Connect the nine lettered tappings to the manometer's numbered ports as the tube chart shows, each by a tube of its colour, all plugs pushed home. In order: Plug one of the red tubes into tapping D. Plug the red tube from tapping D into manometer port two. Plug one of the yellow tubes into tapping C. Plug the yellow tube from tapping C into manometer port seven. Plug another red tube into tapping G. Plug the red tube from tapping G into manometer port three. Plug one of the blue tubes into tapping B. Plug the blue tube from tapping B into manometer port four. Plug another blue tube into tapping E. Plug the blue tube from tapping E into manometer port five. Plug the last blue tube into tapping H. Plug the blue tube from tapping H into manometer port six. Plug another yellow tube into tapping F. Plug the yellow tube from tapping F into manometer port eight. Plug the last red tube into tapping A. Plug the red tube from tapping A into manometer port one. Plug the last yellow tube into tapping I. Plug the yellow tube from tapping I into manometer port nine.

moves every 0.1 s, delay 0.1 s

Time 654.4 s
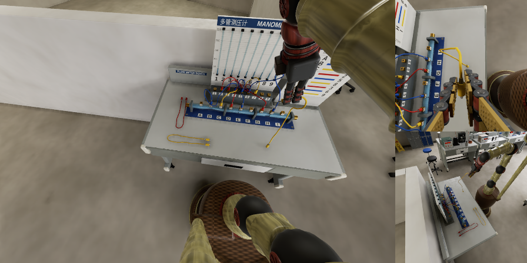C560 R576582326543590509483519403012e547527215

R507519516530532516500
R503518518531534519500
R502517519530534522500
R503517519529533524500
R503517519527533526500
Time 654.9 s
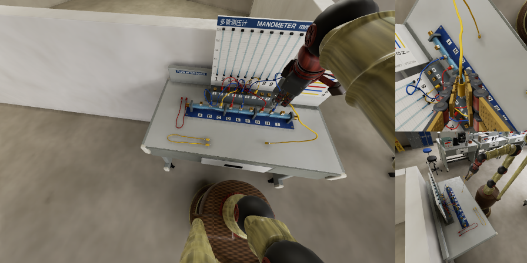C560 R578593335525590536425542449012e540530208

R503517519526532529500e482501496
R503517519524531531500e482499501
R504516519522530533500
R504517518520529535500
R504516518519528536500
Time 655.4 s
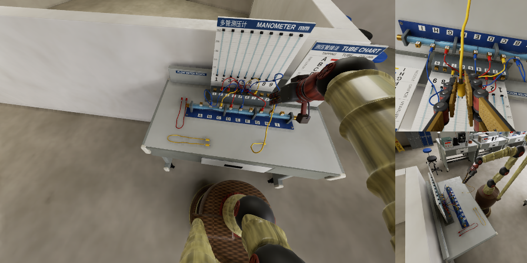C560 R579604345505578562401499511012e532531209

R505515518517527537500
R506515518515526538500
R506516519514525539500
R505518520512525540500
R505519520510526541500
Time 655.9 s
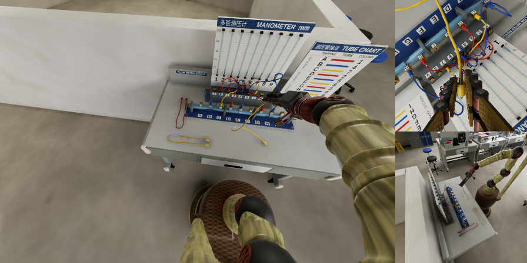C560 R581614355492559581438434543012e533531220

R506520521509527543500
R506521522508526544500
R507521522508524546500
R507521522508523547500
R507521522508521548500
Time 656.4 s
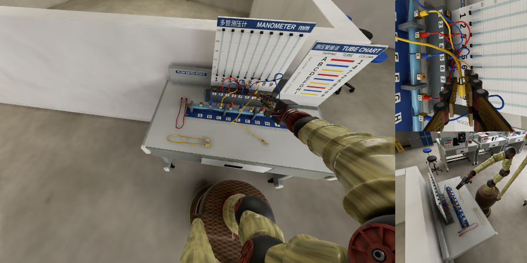C560 R583626366492541591525412541012e543532236

R506521523508520548500
R507522523508518549500
R506523522508515549500
R506525520508512547500
R506528518507510542500
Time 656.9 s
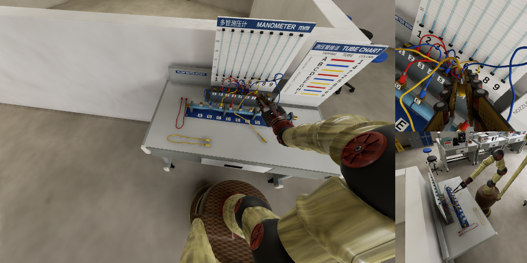C560 R585639377493522597592463515012e559537259

R505530514506507533500
R503531509504505523500
R501526504503503513500
R500518501
R500509499
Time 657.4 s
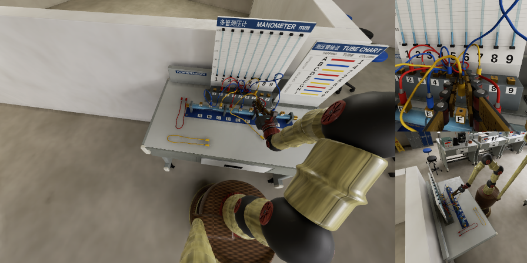C560 R586653381494513599600498506012e569548277

hold
hold
hold
hold
R499499500
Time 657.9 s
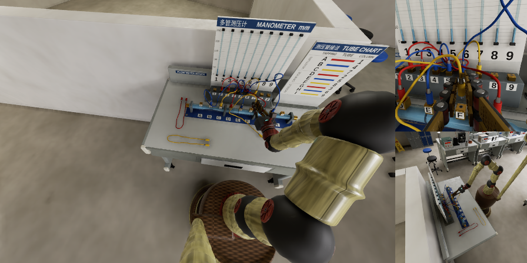C560 R587654381494513599600497506012e570549278

R498499501
hold
hold
hold
hold
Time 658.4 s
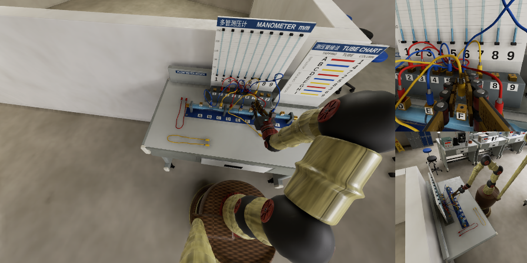C560 R586654381494513599600497506012e570549278

R500504499
R500510500
R500512500
R500508499
R500505498
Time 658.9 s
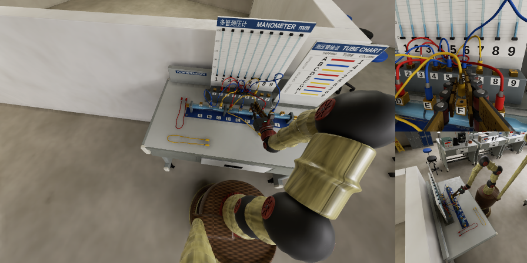C560 R586659381494513599600498506012e572552281

R500504499
R500504499
R500504500
R500504500
hold
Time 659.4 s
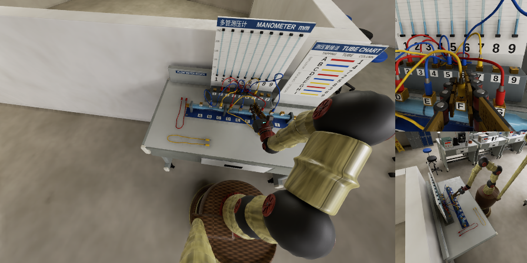C560 R586660382494512599600497506012e573553284

hold
hold
R500504499
R500507498
R500510498
R500511498
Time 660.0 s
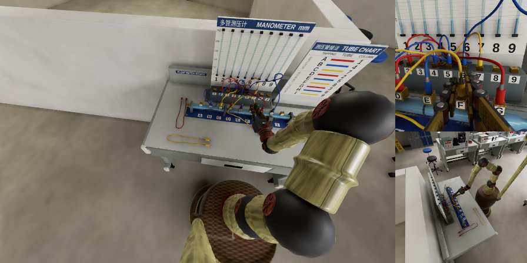C560 R587661382494511599600497506012e574555285

R500510498
R500510498
hold
hold
R500504499496500501510
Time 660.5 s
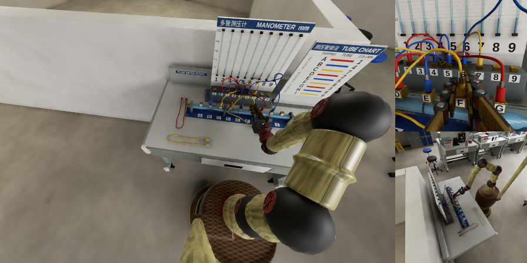C560 R587662382494510599600497506012e575556287

R500499499
R499498499
hold
hold
hold
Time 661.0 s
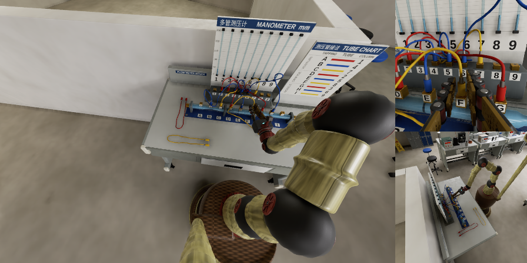C560 R586662381494513599600498507022e573554284

hold
hold
hold
R501496493
R501491487
R501480480
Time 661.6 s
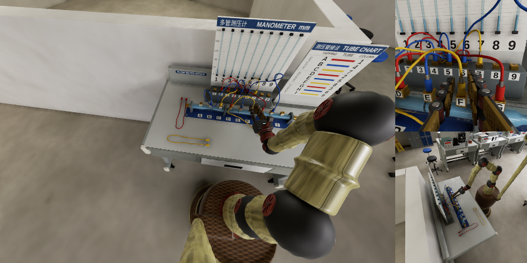C560 R586661379494513599600498507022e573552281

R501470476500500499508
R501464472498500499500
R502462470495500500500
R502466468491499500500
R503473467487499499500
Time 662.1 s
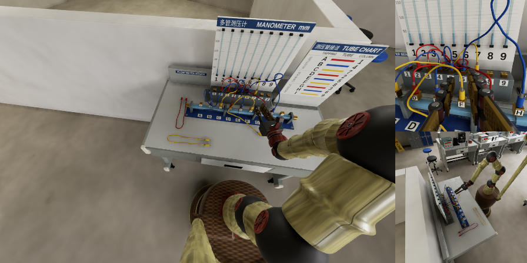C560 R587644365494520598600498507029e561538259

R505482470483498498500
R506488474480497497500
R509494482478495496500
R511498488477493495500
R514500494476492495500
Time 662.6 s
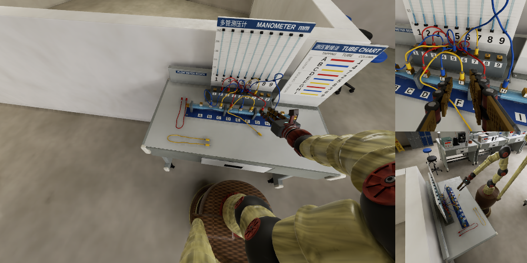C560 R590639354489552585599497515030e548528242

R515500496476491496500
R516500496475490495500
R517501495474489494500
R517501495473488492500
R517501494472488489500
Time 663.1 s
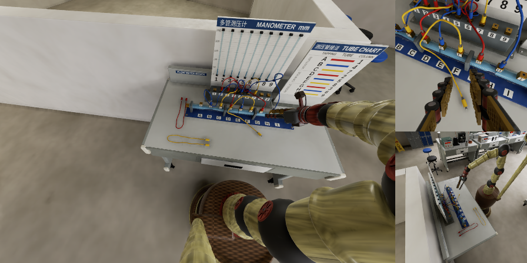C560 R598640351483584551594499534030e553525248

R518500494471488486500
R518500494471489485500
R517500495473489486500
R515499496476490488500
R512498497482493491500
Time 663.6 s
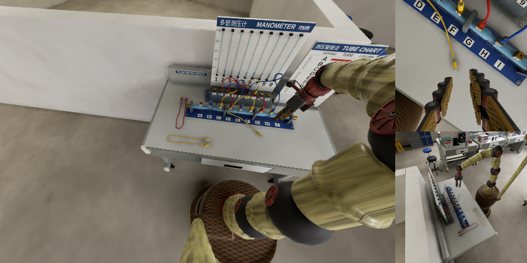C560 R606641348499600504585499553030e560527263

R508499497488495494500
R504499498493497496500
hold
R499498499
hold
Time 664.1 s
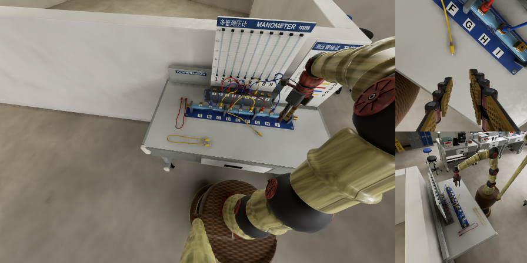C560 R609641347505600492582501557030e561529268

hold
hold
R497505500
R494513501
R490525503
R487535505500499500500
